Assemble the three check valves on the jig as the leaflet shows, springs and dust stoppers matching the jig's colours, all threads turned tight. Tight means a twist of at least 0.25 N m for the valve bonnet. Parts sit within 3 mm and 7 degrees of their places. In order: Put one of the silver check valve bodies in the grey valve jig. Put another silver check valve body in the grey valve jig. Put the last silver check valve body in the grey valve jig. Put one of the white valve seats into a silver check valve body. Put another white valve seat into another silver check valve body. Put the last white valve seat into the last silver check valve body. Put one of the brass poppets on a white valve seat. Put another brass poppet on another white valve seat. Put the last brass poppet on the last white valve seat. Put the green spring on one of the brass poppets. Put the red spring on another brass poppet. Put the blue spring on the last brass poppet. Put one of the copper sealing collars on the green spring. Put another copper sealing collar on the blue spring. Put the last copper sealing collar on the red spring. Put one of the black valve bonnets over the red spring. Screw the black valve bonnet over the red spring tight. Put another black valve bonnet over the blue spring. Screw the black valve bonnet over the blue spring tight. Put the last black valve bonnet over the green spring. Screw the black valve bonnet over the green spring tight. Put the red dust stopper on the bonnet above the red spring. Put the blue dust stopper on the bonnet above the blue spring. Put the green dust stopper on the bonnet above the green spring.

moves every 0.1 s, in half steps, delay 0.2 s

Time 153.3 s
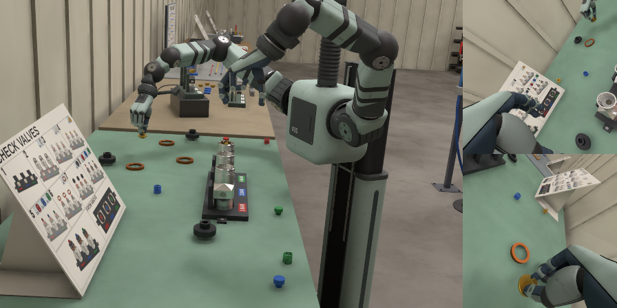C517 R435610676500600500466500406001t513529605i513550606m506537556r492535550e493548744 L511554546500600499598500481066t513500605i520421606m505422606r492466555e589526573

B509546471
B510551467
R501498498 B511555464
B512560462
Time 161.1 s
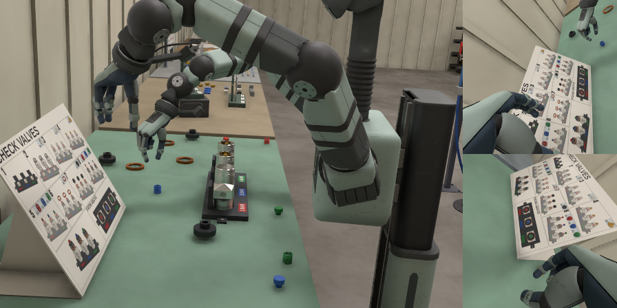C517 R452605588501600501424501435012t513522605i513557606m506536560r492534555e527539646 L455554485500600500576500435066t513500605i520421606m505422606r492466555e537526470

R397534472501536503500
R400540473501536503500
R422540479501530503500
R456534487498522504500
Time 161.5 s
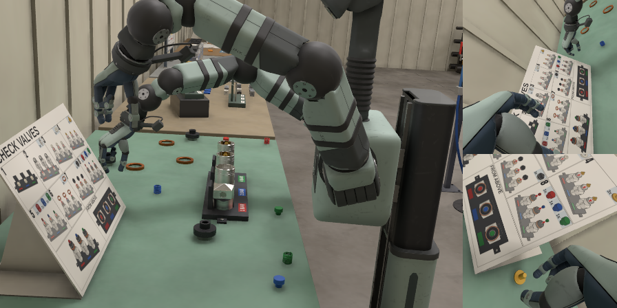C517 R428612581502600501409502458012t513522605i513557606m505536562r492534555e513547626 L455554485500600500576500435066t513500605i520421606m505422606r492466555e537526470

R481522498498514504500
R496510505
hold
hold
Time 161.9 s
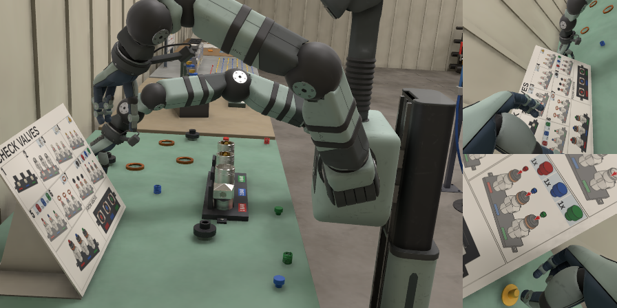C517 R419619578500600500404500471012t513522605i513557606m505536562r492534555e507558612 L455554485500600500576500435066t513500605i520421606m505422606r492466555e537526470

hold
hold
hold
R502498505
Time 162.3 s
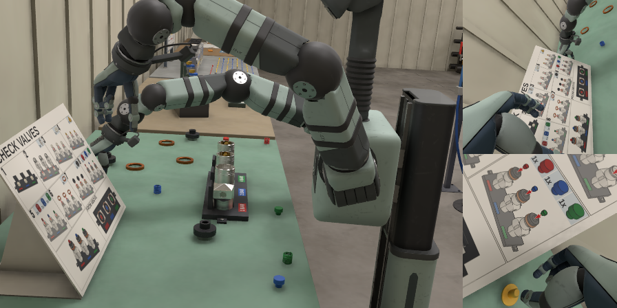C517 R419619578500600500404500471012t513522605i513557606m505536562r492534555e507558612 L455554485500600500576500435066t513500605i520421606m505422606r492466555e537526470

hold
hold
hold
R511516500
R516534503
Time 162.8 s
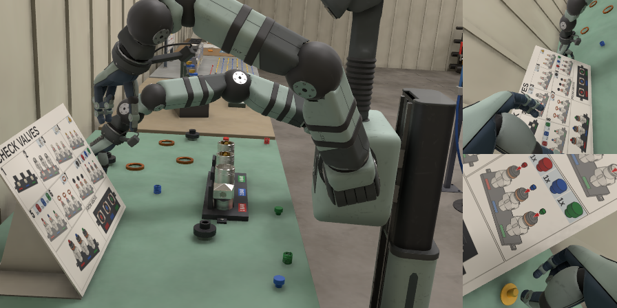C517 R419619579500600500404500471012t513522605i513557606m505536562r492534555e507558612 L455554485500600500576500435066t513500605i520421606m505422606r492466555e537526470

R514540504
R507536503
R504522502
hold
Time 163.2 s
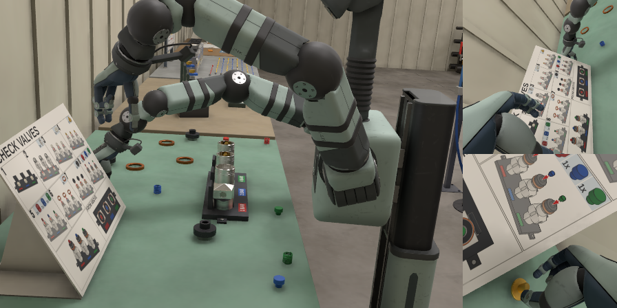C517 R421625579500600500404500471012t513522605i513557606m505536562r492534555e507559614 L455554485500600500576500435066t513500605i520421606m505422606r492466555e537526470

hold
Rt500502500i500496500
Rt500505500i500493500
Rt500505500i500493500
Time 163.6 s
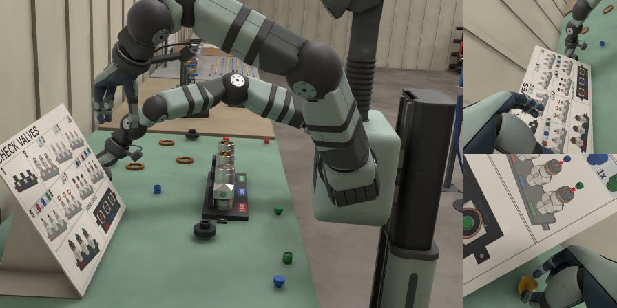C517 R421628579500600500404500471012t513522605i513557606m505536562r492534555e506561615 L455554485500600500576500435066t513500605i520421606m505422606r492466555e537526470

Rt500505500i501492500
Rt500505500i501493500
Rt500501500i501492499
Rt500504499i501494498
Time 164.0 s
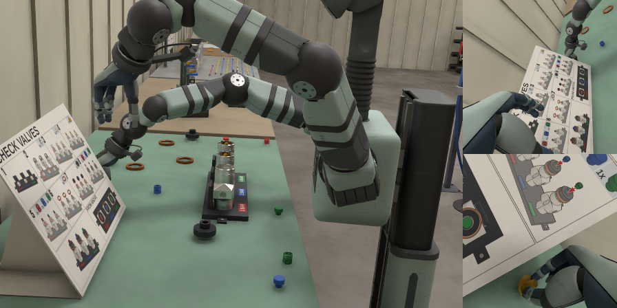C517 R421628579500600500404500471003t513527605i513549606m505536562r492534555e507561615 L455554485500600500576500435066t513500605i520421606m505422606r492466555e537526470

Rt500507498i501492497m501500498r500500498
Rt501509497i501495497m501500497
Rt501508498i501496498r500500497
Rm500500497
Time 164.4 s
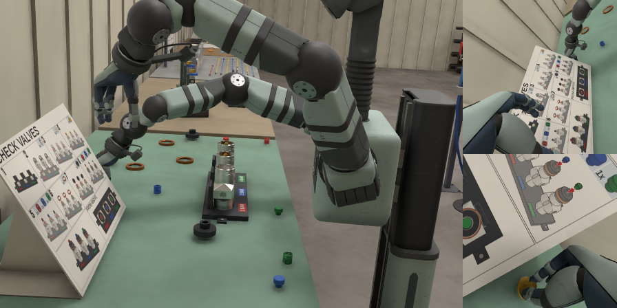C517 R421628579500600500404500471003t512525605i514545606m505536561r492534554e507561615 L455554485500600500576500435066t513500605i520421606m505422606r492466555e537526470

hold
Rm500500498r500500498
R504496502
R504482502
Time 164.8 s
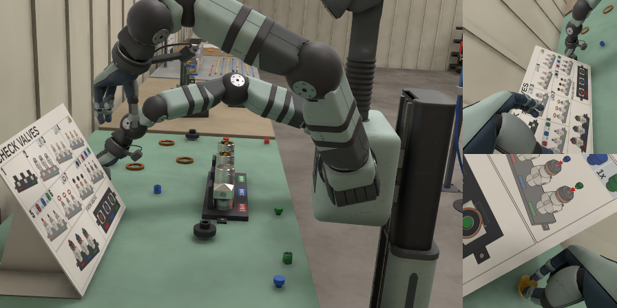C517 R421628579500600500404500471002t512527605i514547606m506536558r492534552e506561615 L455554485500600500576500435066t513500605i520421606m505422606r492466555e537526470

R507466505t501506498m500501499r500501499
R521450522e510472526
R536440542
R549440557
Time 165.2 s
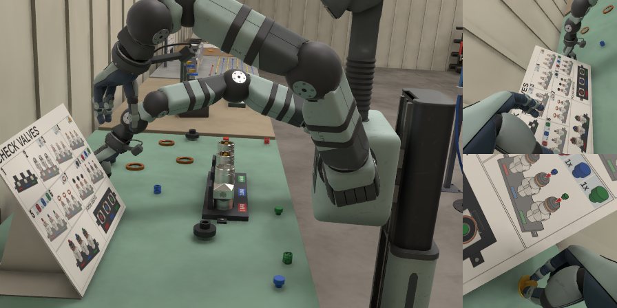C517 R421623580500600500404500471003t513527605i514547606m506537556r492534550e507559615 L455554485500600500576500435066t513500605i520421606m505422606r492466555e537526470

R555450559
R543466545
R526478529
R511490514
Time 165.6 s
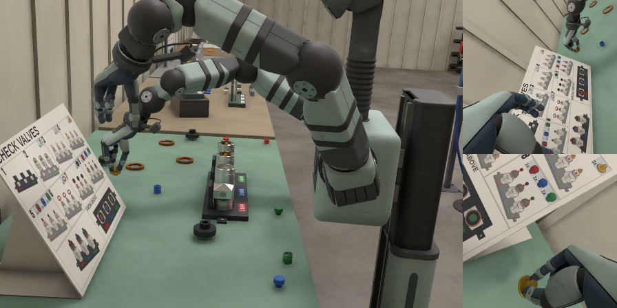C517 R431612591499600500404499471003t513527604i514547606m506537556r492535550e514548630 L455554485500600500576500435066t513500605i520421606m505422606r492466555e537526470

R505496504
hold
hold
hold
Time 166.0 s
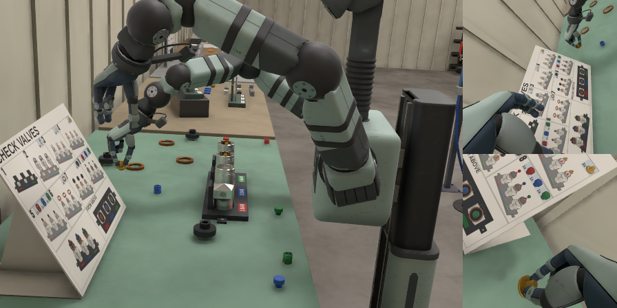C517 R433610593500600500404500471003t513527604i514547606m506537556r492535550e517545634 L455554485500600500576500435066t513500605i520421606m505422606r492466555e537526470

B495504500
B486511500
B476520499
B467527499
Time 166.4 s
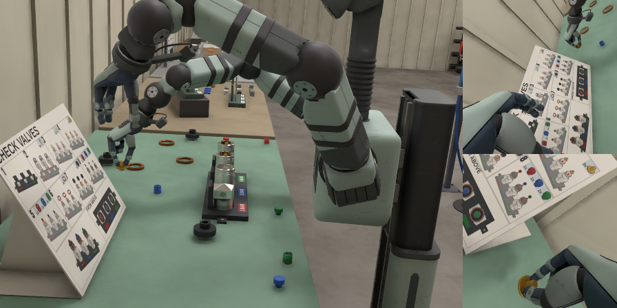C517 R434610593500600500404500471003t513527604i514547606m506537556r492535550e518545633 L455554484501600499576499435066t513500605i520421606m505422606r492466555e537526469

B460533500
B455536500
B452539499
Rt502506499 B452539499
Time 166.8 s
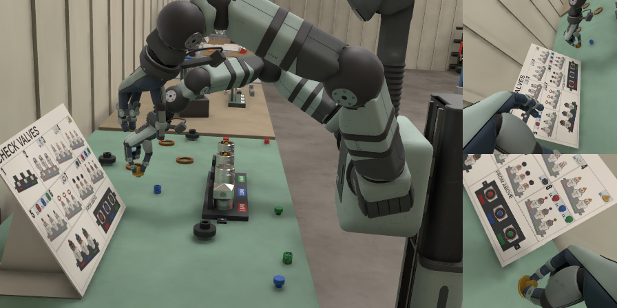C517 R449609578500600500404500471003t513527604i514547606m506537556r492535550e530545621 L471554470500600500576500435066t513500605i520421606m505422606r492466555e550526457

B454538500
B457535500
B462531499
B470524499
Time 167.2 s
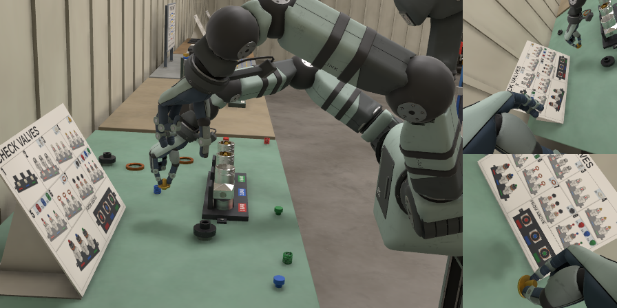C517 R468610559500600500404500471003t514527605i514547606m506537556r492535550e549545602 L489554450500600500576500435066t513500605i520421606m505422606r492466555e568526438

B479517500
B489509500
hold
hold
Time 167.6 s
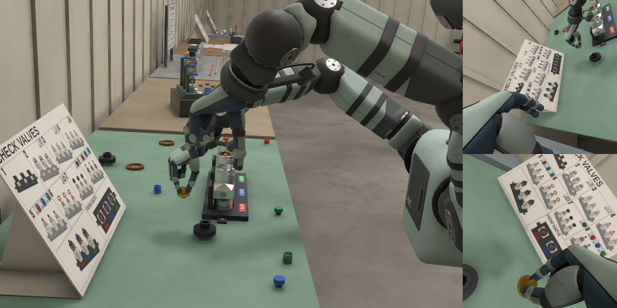C517 R479609548500600500404500471003t514527605i514547606m506537556r492535550e561545589 L500554439500600500576500435066t513500605i520421606m505422606r492466555e580526426

hold
hold
hold
hold
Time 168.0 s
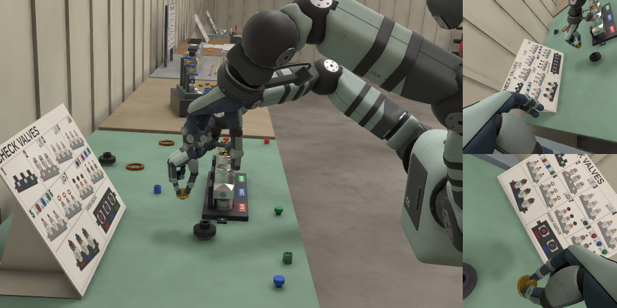C517 R478610549500600500404500471003t514527605i514547606m506537556r492535550e562545589 L499554441500600499576499434066t513500605i520421606m505422606r492466555e581526425

hold
hold
hold
hold
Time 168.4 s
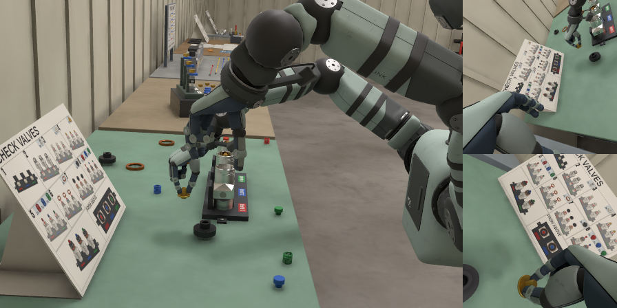C517 R479610549500600500404500471003t514527605i514547606m506537556r492535550e562545589 L500554440500600500576500435066t513500605i520421606m505422606r492466555e581526425

R510484507
R518468519
R533448534
R546434549
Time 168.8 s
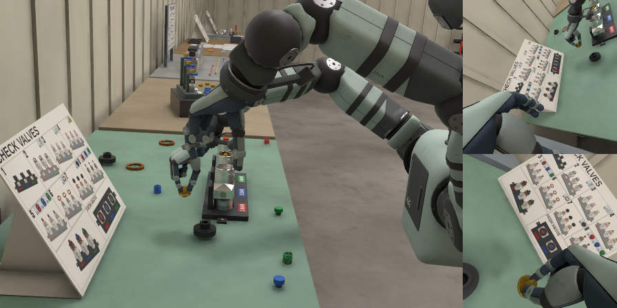C517 R480608550500600500404500471003t514527605i514547606m506537556r492535550e563544589 L499554440500600500576500435066t513500605i520421606m505422606r492466555e581526425

R557430560
R562436567
R567454571
R565472570
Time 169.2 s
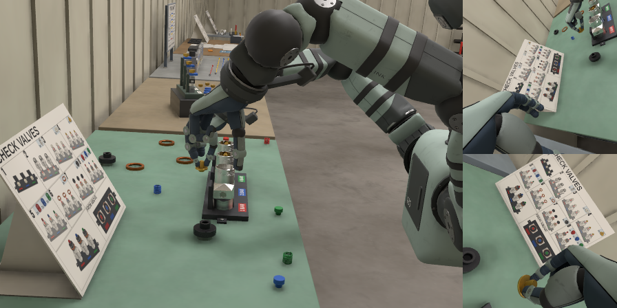C517 R490594560499600500404499471003t514527605i514547606m506537556r492535550e573537598 L500554440500600500576500435066t513500605i520421606m505422606r492466555e581526425

R550490555
R533500534
R515504515
R505500504
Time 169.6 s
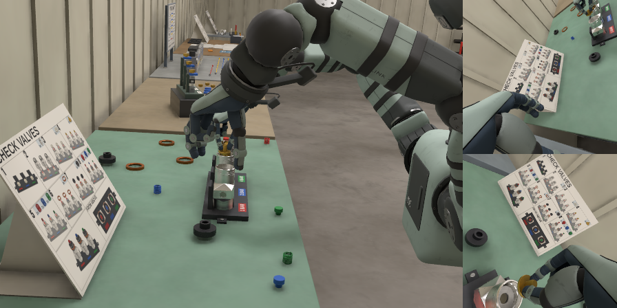C517 R502589574499600500404499471003t514527605i514547606m506537556r492535550e587534611 L500554440500600500576500435066t513500605i520421606m505422606r492466555e581526425

hold
hold
Rt500506498
hold
hold
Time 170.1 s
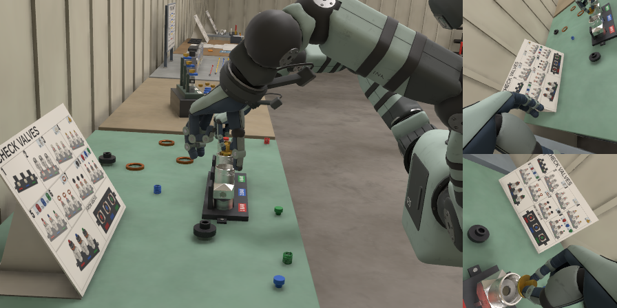C517 R503590575500600500404500471003t514527605i514547606m506537556r492535550e588535612 L500554440500600500576500435066t513500605i520421606m505422606r492466555e581526425

R501498498
hold
hold
hold
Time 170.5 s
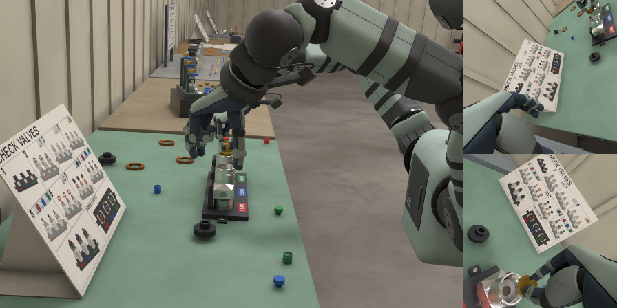C517 R503590575500600500404500471003t513527604i514547606m506537556r492535550e588535612 L500554440500600500576500435066t513500605i520421606m505422606r492466555e581526425

R500512500
R498526499e486518507
R498538499
R498544499
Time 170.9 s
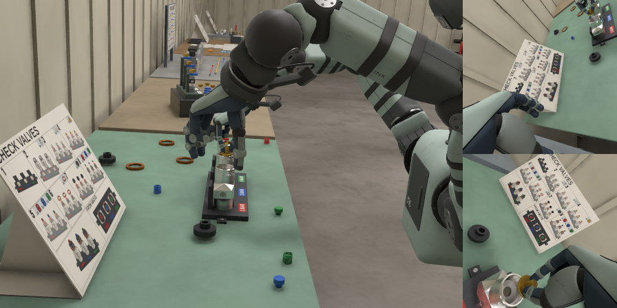C517 R502592574500600500404500471003t513527604i514547606m506537556r492535550e588535612 L500554440500600500576500435066t513500605i520421606m505422606r492466555e581526425

R500536500
R502526501
R504520502
R502514501
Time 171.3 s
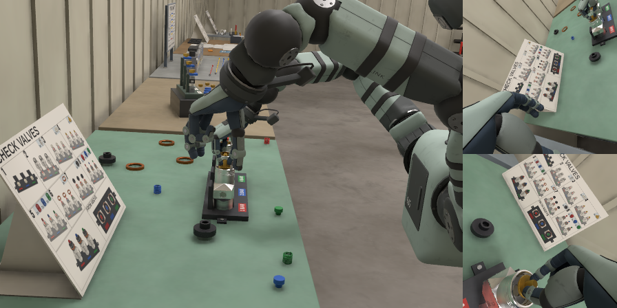C517 R502600574500600500404500471003t513527604i514547606m506537556r492535550e585539614 L499554440500600500576500435066t513500605i520421606m505422606r492466555e581526425

R502508501
hold
R503498499
hold
